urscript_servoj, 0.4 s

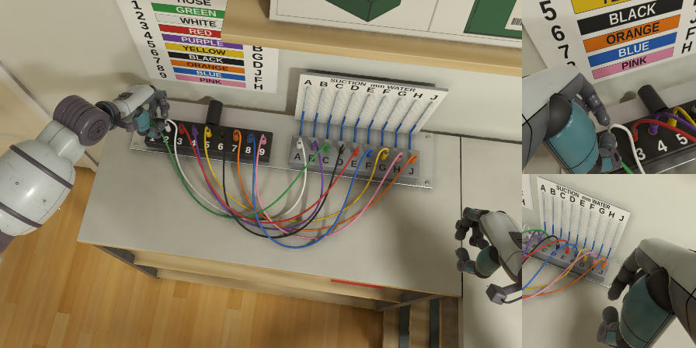R joints 138 77 -86 114 86 -66 44, 708 -356 229, 0 26 -97, 100 1 1, 3, tips 24 41 133, 27 75 135, 8 55 94. L joints 119 53 -81 78 86 -51 32, 943 325 83, -1 -37 -93, -100 -2 1, 4, tips 24 -41 133, 27 -76 135, 9 -54 93. Torso joints 292. Base. Camera 478 -9 1094, 34 6 -94, 16 -99 -1
servoj([2.4031, 1.3501, -1.4999, 1.9934, 1.5037, -1.1455, 0.7624]) # right
rq_move(248) # right
set_thumb([0.024, 0.041, 0.133]) # right
set_index([0.027, 0.075, 0.135]) # right
set_middle([0.008, 0.055, 0.094]) # right
servoj([2.0688, 0.9250, -1.4088, 1.3537, 1.5065, -0.8945, 0.5588]) # left
rq_move(247) # left
set_thumb([0.024, -0.041, 0.133]) # left
set_index([0.027, -0.076, 0.135]) # left
set_middle([0.009, -0.054, 0.093]) # left
set_torso([0.292])
set_base([0.000, 0.000, 0.0000])

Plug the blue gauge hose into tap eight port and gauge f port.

servoj([2.0634, 0.9237, -1.4100, 1.3593, 1.4970, -0.8870, 0.5691]) # left
rq_move(248) # left
